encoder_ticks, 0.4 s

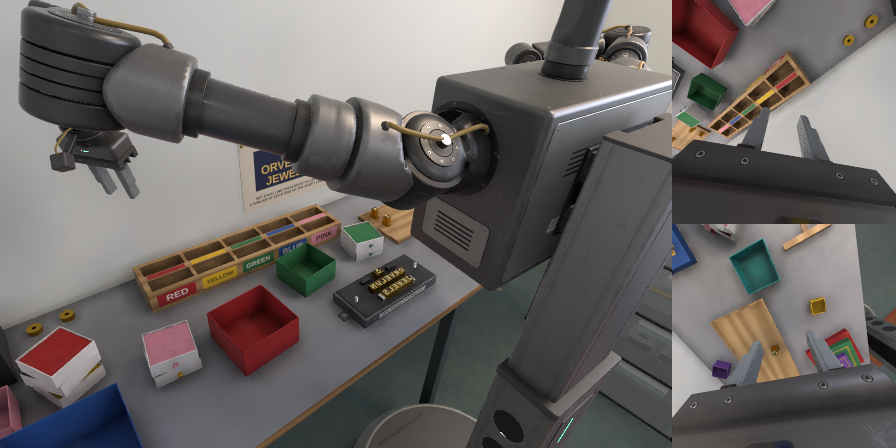R joints 111 69 -119 122 -78 2 -124, 396 -448 193, 0 0 -100, -100 8 0, 60. L joints 133 63 -137 81 -73 28 -124, 512 557 311, 16 -20 -97, 77 64 -1, 40. Torso joints 794. Base. Camera -268 628 703, 67 -49 -55, -57 -82 4
3315,2832,695,3436,1156,2066,636,60,3559,2769,493,2973,1217,2365,635,40,794,0,0,2048

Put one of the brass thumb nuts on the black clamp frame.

3313,2832,694,3434,1158,2064,635,60,3267,2853,666,2809,1437,2254,866,40,795,0,0,2048
